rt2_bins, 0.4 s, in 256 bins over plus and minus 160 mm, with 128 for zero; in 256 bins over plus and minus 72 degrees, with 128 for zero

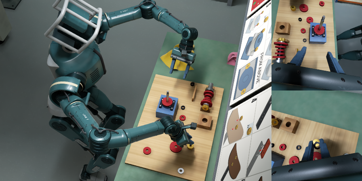R 610 -270 965, 50 20 -84, 37 -93 0, 19. L 521 56 1039, -18 -51 -84, -95 32 1, 62. Base. Camera 558 -1147 2521, -13 58 -80, 99 16 -4

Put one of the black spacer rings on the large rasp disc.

0 94 186 165 128 128 128 231 128 128 128 128 128 128 110 128 128 128
